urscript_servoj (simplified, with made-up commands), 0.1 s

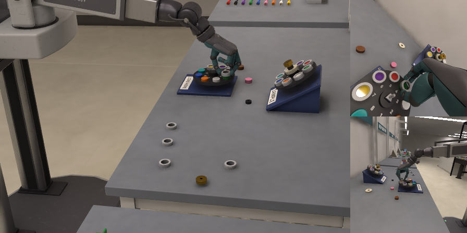R joints 3 80 85 5 -44 -9, 715 -6 72, 0 0 -100, 100 6 0, 26, tips 14 25 122, 24 65 123, 6 68 123, -8 30 68, -17 31 61. Torso joints 708. Base. Camera 969 -1817 831, -21 87 -45, 98 20 -7
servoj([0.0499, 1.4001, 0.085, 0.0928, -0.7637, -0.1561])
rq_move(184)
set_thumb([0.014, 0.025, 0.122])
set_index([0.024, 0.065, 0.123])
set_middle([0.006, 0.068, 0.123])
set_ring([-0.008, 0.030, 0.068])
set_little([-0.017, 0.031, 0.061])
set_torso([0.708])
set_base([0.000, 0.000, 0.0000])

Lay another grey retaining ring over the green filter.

servoj([0.0490, 1.3931, 0.086, 0.0931, -0.7566, -0.1560])
rq_move(225)
set_thumb([0.015, 0.032, 0.121])
set_index([0.024, 0.062, 0.122])
set_middle([0.006, 0.065, 0.122])
set_ring([-0.008, 0.030, 0.067])
set_little([-0.016, 0.031, 0.062])
set_base([0.000, 0.000, -0.0001])
